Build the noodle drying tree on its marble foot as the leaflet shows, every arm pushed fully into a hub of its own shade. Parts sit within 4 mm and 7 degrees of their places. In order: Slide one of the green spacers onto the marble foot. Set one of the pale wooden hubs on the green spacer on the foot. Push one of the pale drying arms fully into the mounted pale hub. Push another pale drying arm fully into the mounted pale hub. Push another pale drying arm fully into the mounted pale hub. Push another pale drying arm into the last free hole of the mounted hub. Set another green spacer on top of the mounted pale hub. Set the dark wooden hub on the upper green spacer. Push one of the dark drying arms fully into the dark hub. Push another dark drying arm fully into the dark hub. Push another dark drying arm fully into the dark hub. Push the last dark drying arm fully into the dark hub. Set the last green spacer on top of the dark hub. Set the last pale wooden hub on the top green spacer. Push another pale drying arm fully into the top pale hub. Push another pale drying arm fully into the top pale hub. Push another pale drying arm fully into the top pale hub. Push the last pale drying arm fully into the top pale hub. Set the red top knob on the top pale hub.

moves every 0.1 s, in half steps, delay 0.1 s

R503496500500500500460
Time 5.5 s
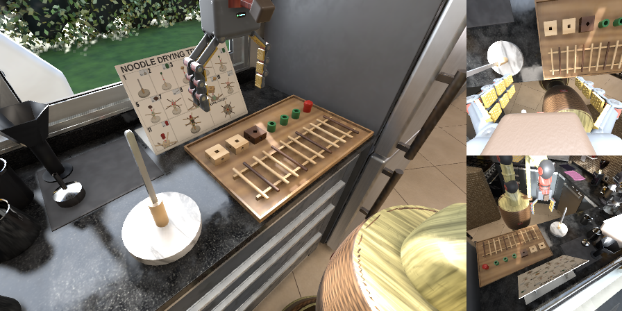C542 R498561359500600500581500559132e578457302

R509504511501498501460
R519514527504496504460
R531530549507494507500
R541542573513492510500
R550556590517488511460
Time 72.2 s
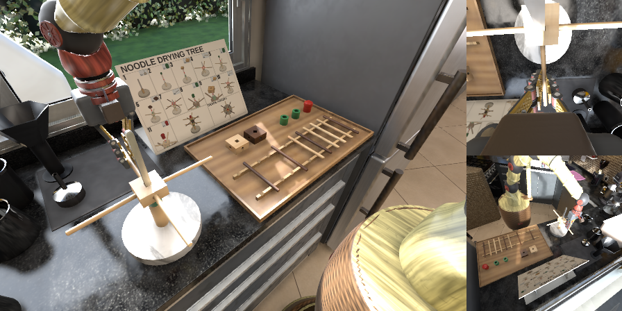C542 R437596349500600500423500437008e527482316

R511496491
R511496491
R510496490
R510496490
R508496491
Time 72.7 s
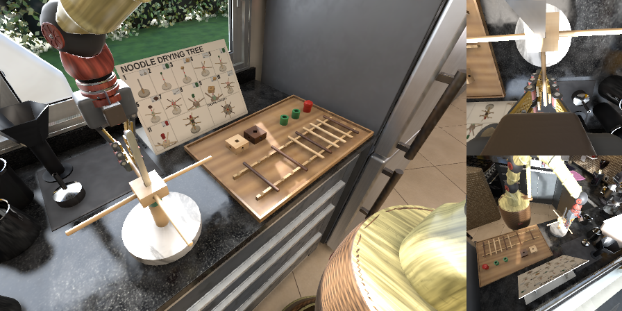C542 R439596347500600500423500437008e529481315

R508496494
R507496496
R507496496
hold
hold
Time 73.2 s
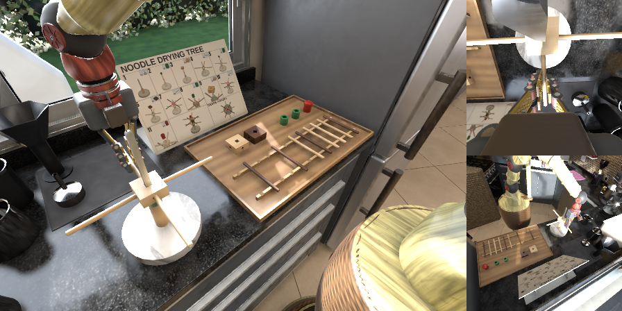C542 R440595346500600500423500437008e530480314

hold
R506496497499500501513
hold
R506498497500500500500
hold
hold
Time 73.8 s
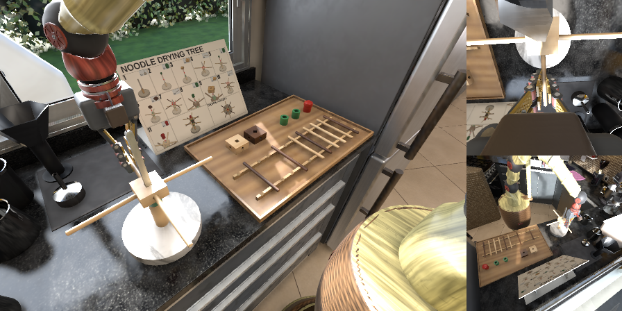C542 R440595346499600500423500437008e530479314

R503496500
hold
hold
hold
hold
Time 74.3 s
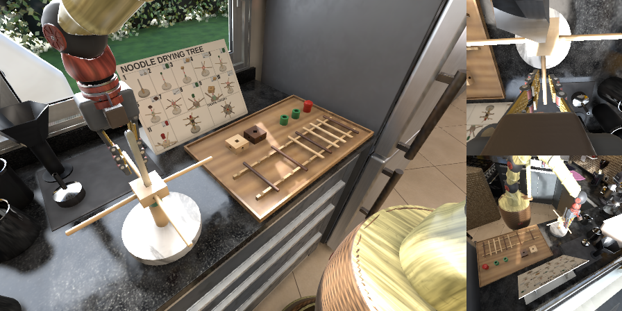C542 R440596346500600500423500437022e530480314

R504472499
R506448500
R513436507500508500500
R527448518497518497532
R546472536494532497500
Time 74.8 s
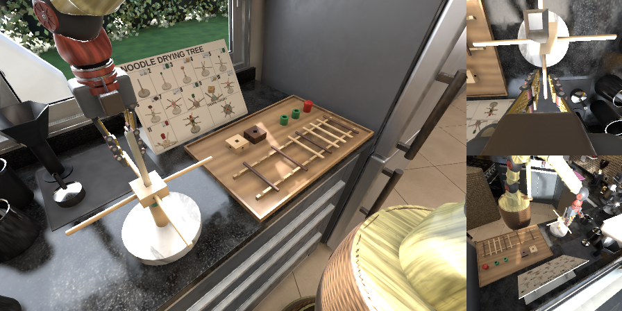C542 R441588346500600500421500438022e533477313

R563498553491546497500
R579514565490560496500
R586516572489566495500
R590516573489568497500
R592518575487570499500
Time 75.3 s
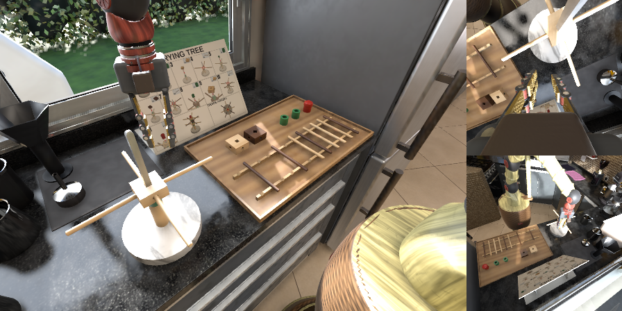C542 R457587361501600492402499478038e541474320

R592518575489570500500
R589516575490568502500
R590516573489568503500
R590518573490568504500
R589518575490568504500
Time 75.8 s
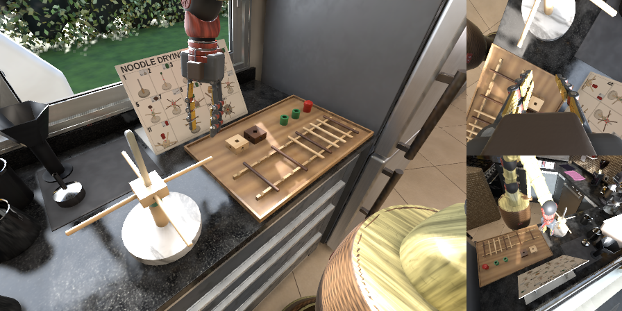C542 R480592381491598482409499541054e553473330

R588516576492568506500
R589518575492568509500
R589518575496568510500
R589518575496568510500
R589516575496568510500
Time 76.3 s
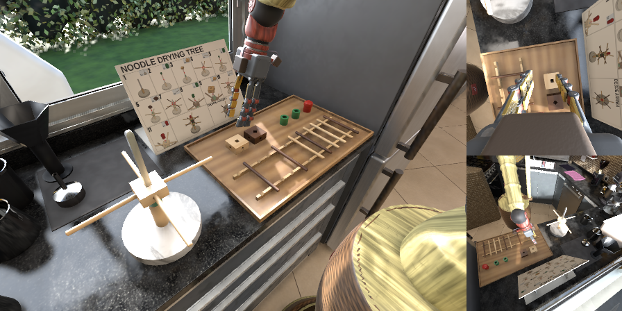C542 R503598401473595485451500587054e566472338

R588518576499570510500
R588516579500570511500
R588518576503568511500
R588518576503568511500
R586518575504568510500
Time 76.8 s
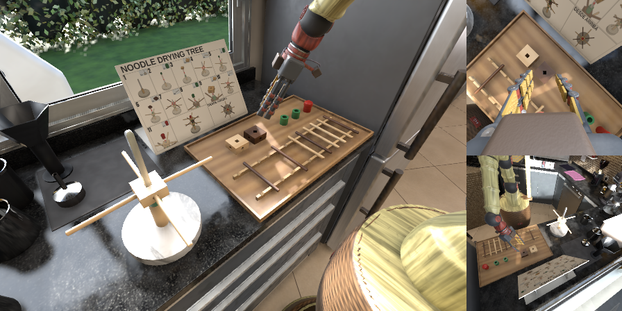C542 R526603423459591504512501599054e578473342

R583520572506566508500e524508521
R570528560507556507500e517512525
R555534547506544506500e510520527
R533538529504526501500e502524527
R514534514503514500500e496522524
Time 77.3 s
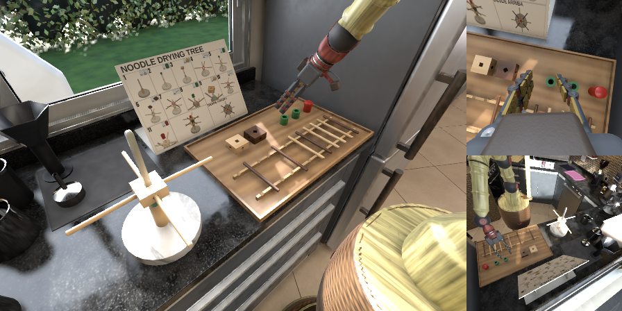C542 R546611440460587529561501579054e585476347

R501520501
hold
R499496496
hold
R500500497
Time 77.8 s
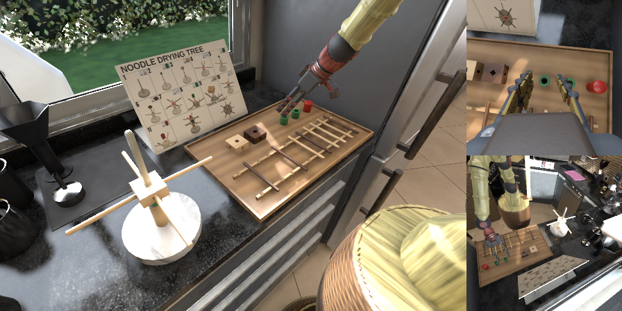C542 R548616442462587533566501575054e585479349

R496512499500498500500
R494528497
R496538496500498500500
R499538496
R500528497
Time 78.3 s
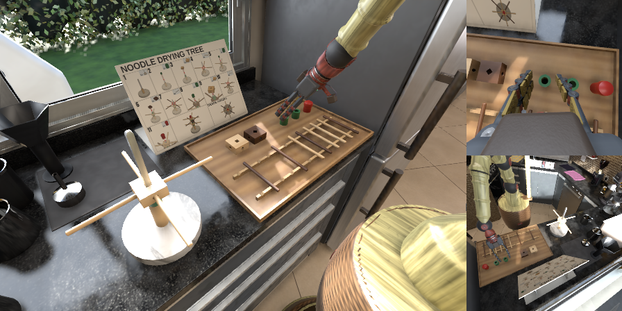C542 R547622442462587532565501576054e584482352

R500520497503500500500
R501510496
hold
hold
R500496497500500500466
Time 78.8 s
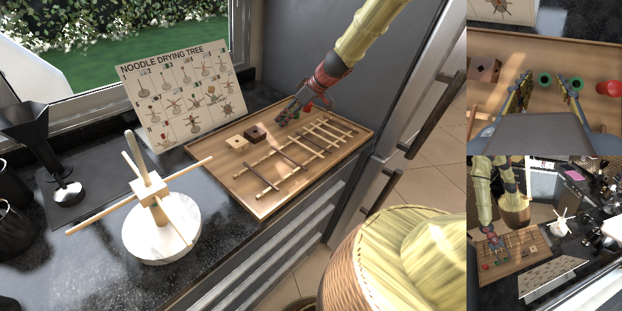C542 R547627442462586533565500576054e584486354

hold
hold
R499498496
hold
hold
hold
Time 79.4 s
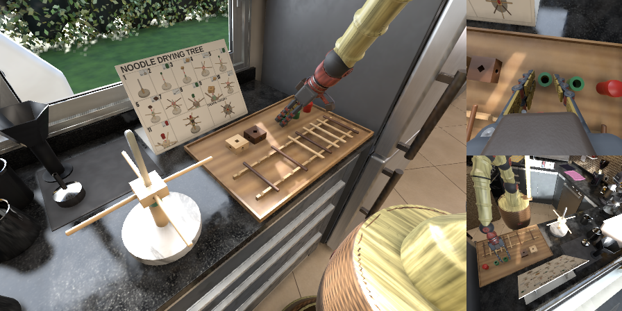C542 R547627442462586533565500576038e584486354

hold
hold
hold
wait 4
R497496497
hold
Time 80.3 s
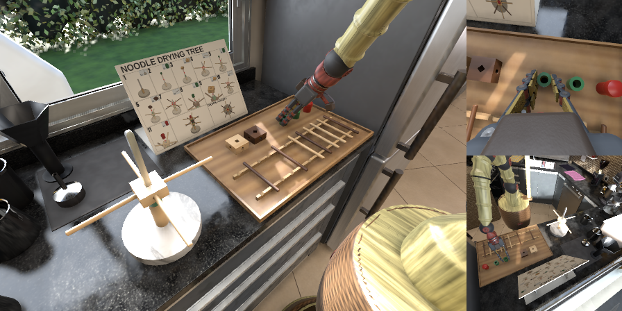C542 R547627442462586533565500576030e584486354

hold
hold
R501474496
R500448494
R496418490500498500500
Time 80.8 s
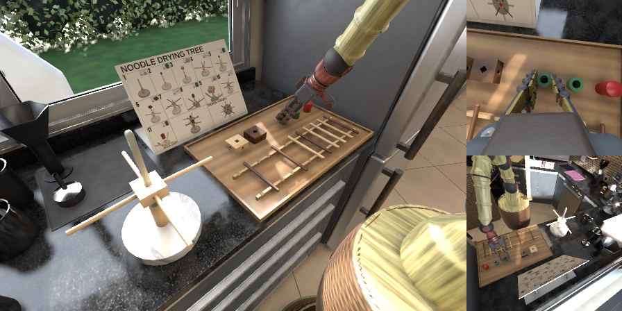C542 R547624442462586533565500576030e584485353

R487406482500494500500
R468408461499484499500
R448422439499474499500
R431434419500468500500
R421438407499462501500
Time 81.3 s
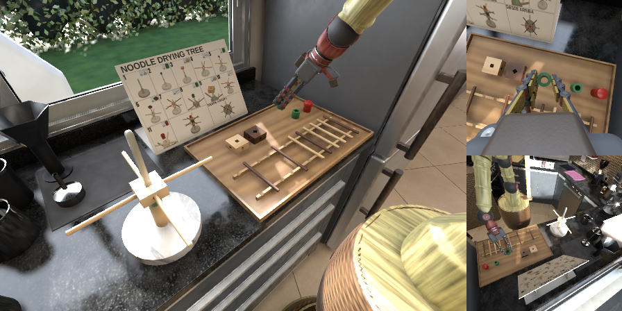C542 R539603433458587528555499584031e584472340

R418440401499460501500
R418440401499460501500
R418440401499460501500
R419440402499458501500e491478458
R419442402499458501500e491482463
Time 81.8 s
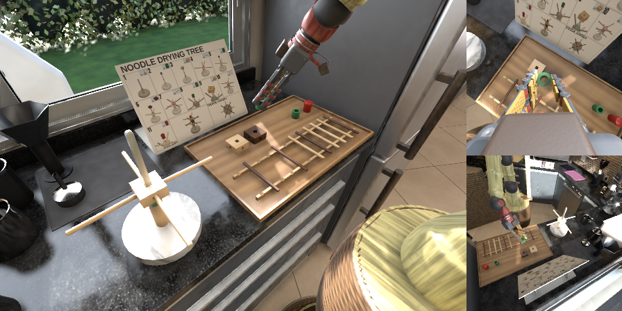C542 R518588407452587512523499597030e582465323

R418440404499458501500e490484468
R419442402497460500500
R419440402499460501500
R419440402499458501500
R419438402499458501500
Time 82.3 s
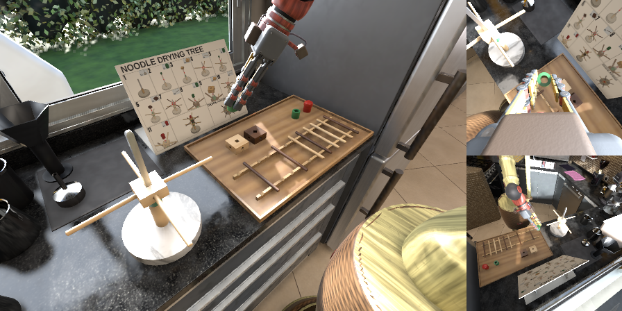C542 R497573382451587494487499599030e581460311

R420440404499460501500
R420440404497460503500
R422440402497460503500
R420440404499460501500
R420440404499460501500
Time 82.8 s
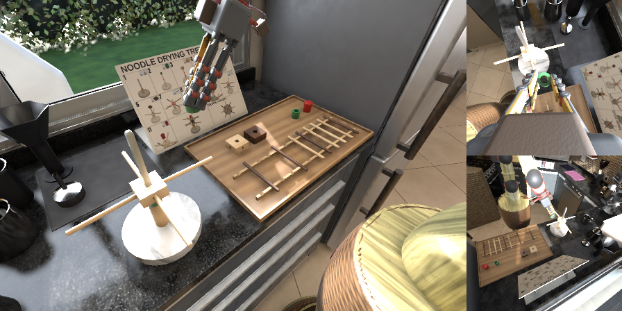C542 R476558357456587478453499588030e578458306

R423442404499460501500
R431448414497464503500
R441460426497470503500
R458480446497476503500
R472498462499484501500
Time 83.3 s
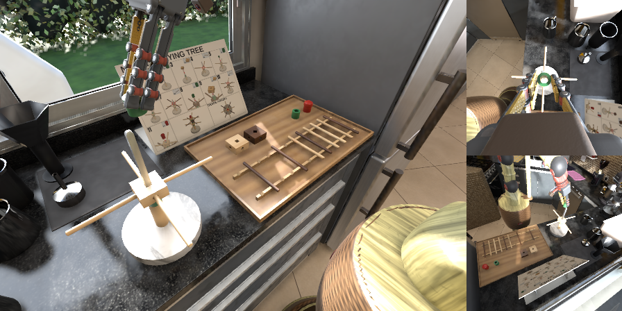C542 R457546335465587465428500570030e569459306

R485512478499490501500
R494520489
R500514494
hold
hold
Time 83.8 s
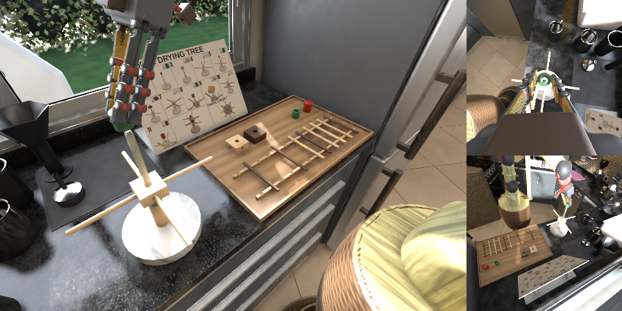C542 R454550331467587462424500565030e565460307

hold
hold
R503498500
R504498501
R506498503
hold
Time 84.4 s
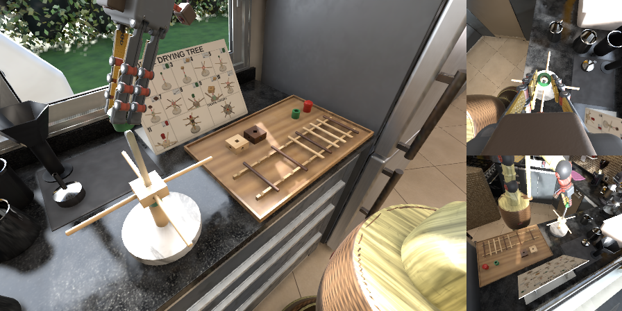C542 R454550331467587462424500565030e565460307

R506496500
hold
hold
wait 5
R504494499
hold
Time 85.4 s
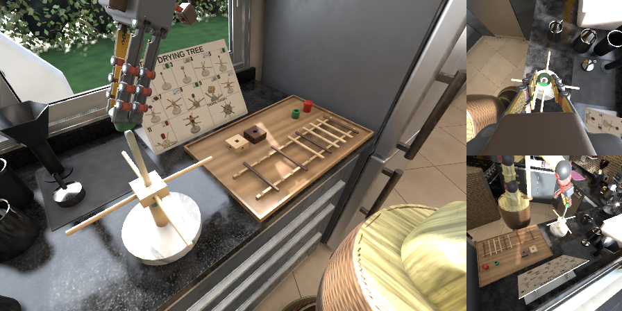C542 R454550331467587463424500565030e565460307

hold
hold
R503500500499500501500
R504504501496500504500
R504506501496500504500
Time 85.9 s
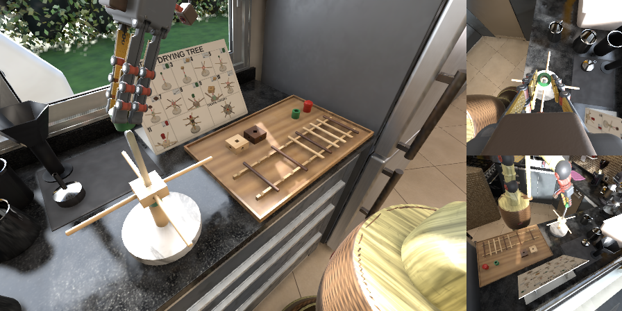C542 R454550331467586462424500565030e565460307

R506506500496500504500
R504508499
R504510499
R504508499
R504508499
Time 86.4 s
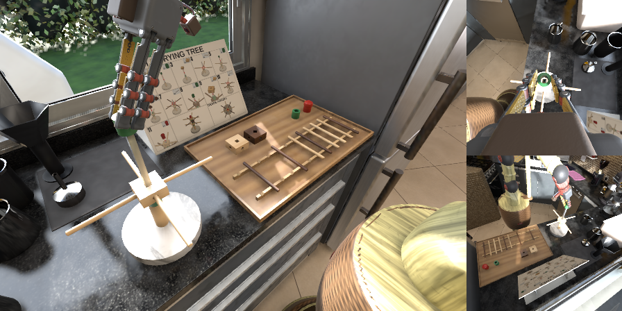C542 R454553331465584460424500565030e565461308

R504508499
R503508500
R503504500
hold
hold
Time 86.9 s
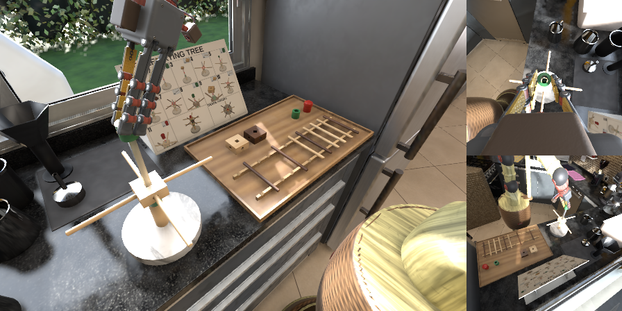C542 R454556331465585460424500565030e564461309

hold
R504516499
R503540500
R503562500
R503574500
R504578499499500501500
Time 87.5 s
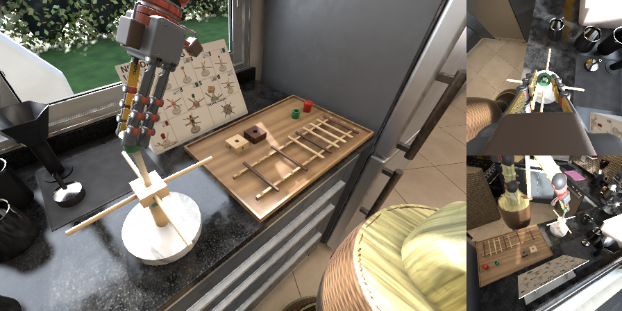C542 R454564331465585460424500565030e561463310

R504578499
R506568500
R504556499
R504536499
R504522499500500500514
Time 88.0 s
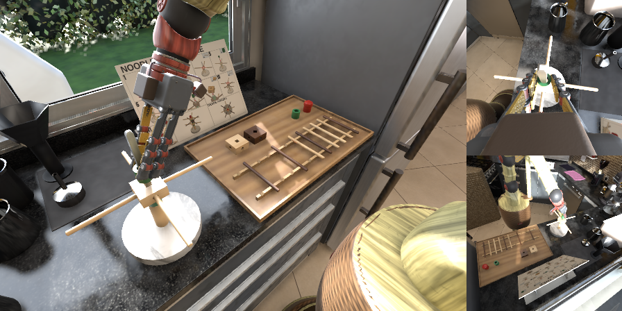C542 R454583331465584459424500565030e555468314

R503508500
hold
hold
hold
hold
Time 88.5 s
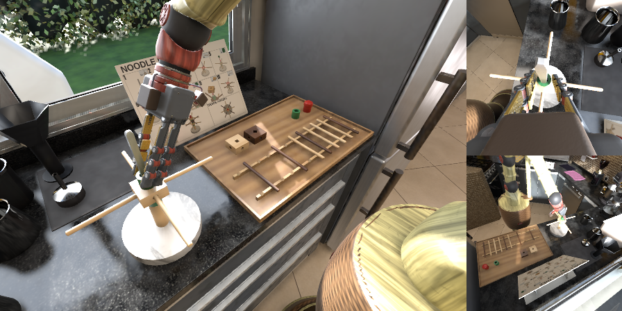C542 R454587331465584459424500565041e553469315

hold
hold
R519484515
R536472535
R555466558
R569470569501502499529
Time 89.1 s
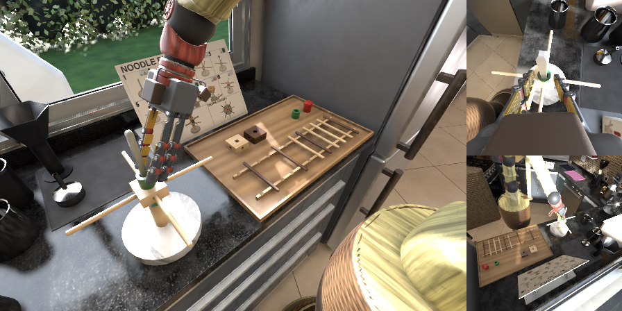C542 R457584335465584459424500565044e556468316

R582492582501504499500
R591518587501504499500
R596536593501506499500
R597540599503508497500
R595542603503508497500
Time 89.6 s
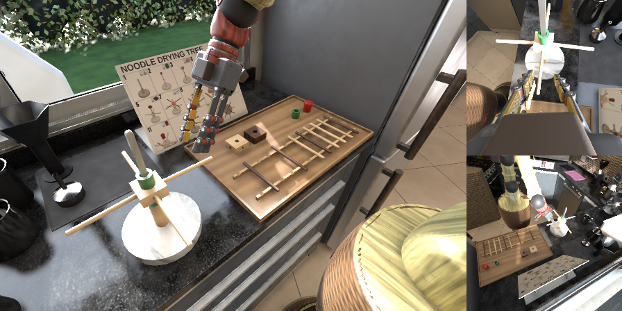C542 R478585356463584461427500568048e564467322

R590540606503506497500
R585542610503506497500
R578542615503508497500
R574542619503508497500
R570540620503508497500
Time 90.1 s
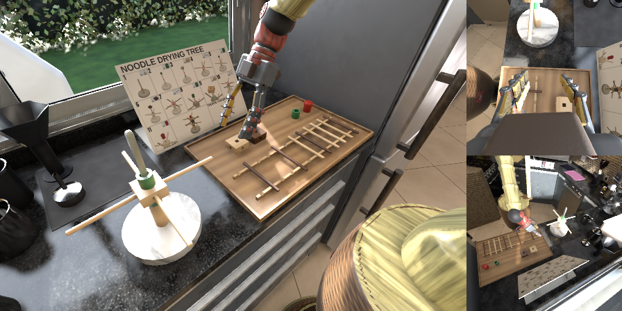C542 R500596385462585464431500572073e568473337

R563540619503508497500
R554542616503506497500
R544546595503506497500
R531548572
R518544539
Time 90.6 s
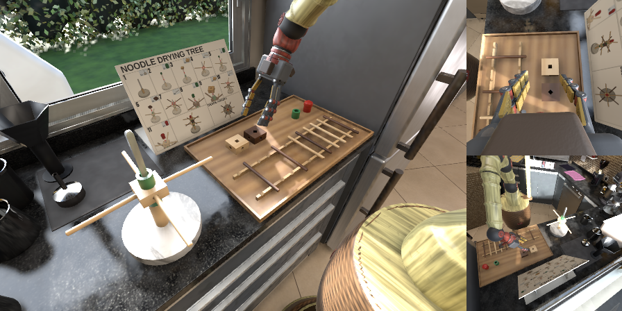C542 R515607415461586466435501576073e570486358

R507538518503502500500
R501522504
hold
hold
R500498497
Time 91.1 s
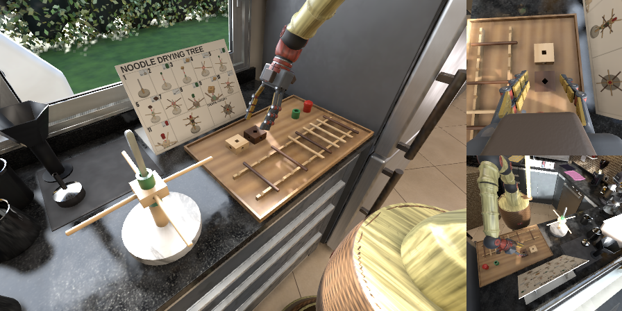C542 R518616421461586468436500577073e570491364

hold
hold
R497498497
hold
hold
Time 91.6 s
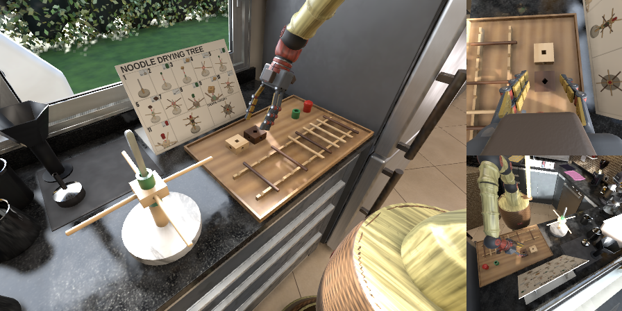C542 R517616421461586468436500577073e570491364

R500496497
hold
hold
R500514497
R501530499
R501540499
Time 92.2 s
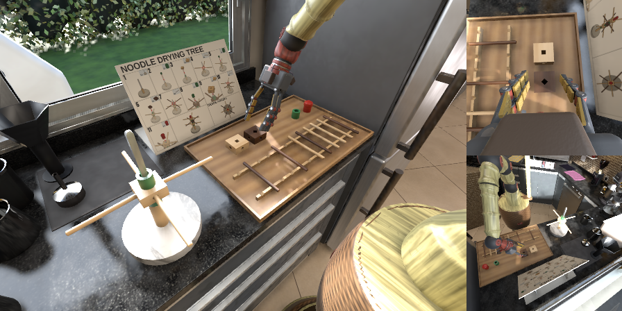C542 R517618421461586468436500577073e570492365

R501536499
R501530496
R500520497
R501508499
hold
